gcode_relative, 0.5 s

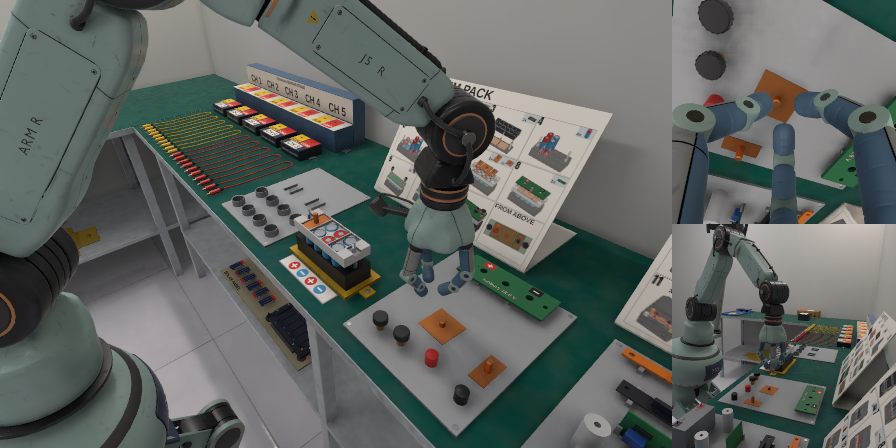R 435 -230 77, 0 0 -100, 99 -11 0, 19, tips 0 -18 147, 15 9 147, -15 9 147. Base. Camera 73 -491 490, 48 67 -57, 79 -62 -5

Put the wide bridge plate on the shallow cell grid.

G91 G1 X2.8 Y-22.9 Z-27.4 A0.4 B0.2 C1.1 S19.4
